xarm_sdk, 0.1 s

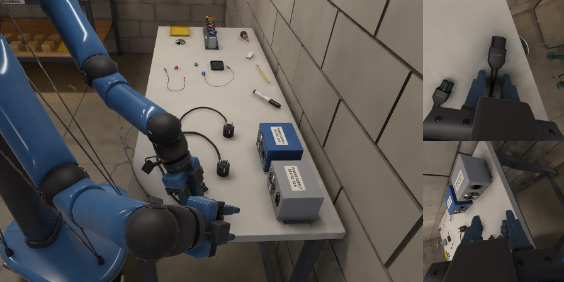R 584 -471 125, 59 51 -63, -20 -66 -72, 42. L 523 -345 18, 32 -26 -91, -53 -85 5, 28. Camera 504 -843 646, 8 77 -64, 100 -6 4
right.set_servo_cartesian([584.0, -470.8, 125.0, -131.1, -16.8, -35.1])
right.set_gripper_position(384)
left.set_servo_cartesian([523.3, -345.1, 17.6, 176.8, -24.2, -30.8])
left.set_gripper_position(257)

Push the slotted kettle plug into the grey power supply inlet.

right.set_servo_cartesian([584.5, -471.2, 124.5, -131.1, -16.8, -35.1])
left.set_servo_cartesian([523.4, -345.1, 16.2, 176.8, -24.1, -31.3])
left.set_gripper_position(4)
